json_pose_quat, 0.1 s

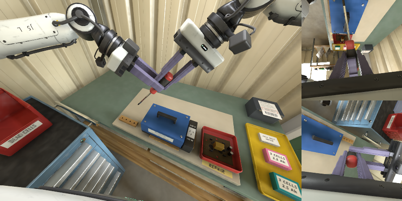R 439 13 297, 0 59 -80, 1 80 59, 29. L 441 20 288, 0 -77 -64, 100 0 0, 32. Base. Head 8 45. Camera 151 11 497, 70 10 -71, 14 -99 0
{"right": {"position": [0.439, 0.013, 0.297], "rotation": [0.001, -0.004, -0.950, -0.312], "gripper": 0.029}, "left": {"position": [0.441, 0.020, 0.288], "rotation": [0.301, 0.639, 0.641, -0.300], "gripper": 0.032}, "base": [0.000, 0.000, 0.000], "head": [0.138, 0.787]}

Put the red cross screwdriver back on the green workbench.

{"right": {"position": [0.440, 0.013, 0.297], "gripper": 0.055}, "left": {"position": [0.440, 0.021, 0.288], "gripper": 0.000}}
